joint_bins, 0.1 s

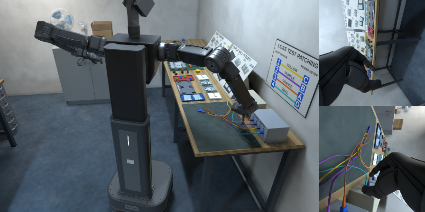R joints 71 132 -140 81 19 64 -22, 46 -613 96, 60 -40 -69, 56 83 1, 14, tips 13 21 105, 12 58 105, 6 37 61, -8 34 55, -18 33 49. L joints 51 128 -87 138 0 17 13, 311 386 219, 70 18 -69, -25 97 0, 13, tips 12 -22 104, 13 -58 106, 5 -37 62, -8 -34 56, -18 -33 50. Torso joints 761. Base. Camera -1170 -445 836, 83 21 -52, 24 -97 -1

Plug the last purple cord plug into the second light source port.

122 122 132 130 118 135 123 43 128 128 128 128 128 128 128 128 128 128 128 128 128 128 128 128 128 128 128 128 128 128 42 128 128 128 128 128 128 128 128 128 128 128 128 128 128 128 128 128 128 128
